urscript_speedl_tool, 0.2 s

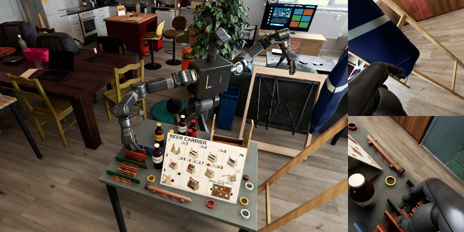R -202 822 849, 25 93 26, 8 25 -97, 12, tips 15 34 125, 23 60 125, 6 61 125, -10 40 66, -21 39 59. L 739 533 1274, 0 100 0, -43 0 90, 96, tips 15 12 123, 24 -105 124, 6 -106 125, -10 -40 66, -21 -39 60. Base. Camera 993, 1 59 81, 100 -1 0

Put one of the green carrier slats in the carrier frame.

speedl(in_tool([-0.134, 0.034, 0.085, -0.16, 0.40, 0.57]), a=5) # right
rq_move(224) # right
set_thumb([0.000, 0.000, 0.000]) # right
set_index([0.000, 0.000, 0.000]) # right
set_middle([0.000, 0.000, 0.000]) # right
set_ring([0.000, 0.000, 0.000]) # right
set_little([0.000, 0.000, 0.000]) # right
speedl(in_tool([0.000, 0.000, 0.000, 0.00, 0.00, 0.00]), a=5) # left
rq_move(0) # left
set_thumb([0.000, 0.000, 0.000]) # left
set_index([0.000, 0.000, 0.000]) # left
set_middle([0.000, 0.000, 0.000]) # left
set_ring([0.000, 0.000, 0.000]) # left
set_little([0.000, 0.000, 0.000]) # left
set_base([0.000, 0.000, 0.00])
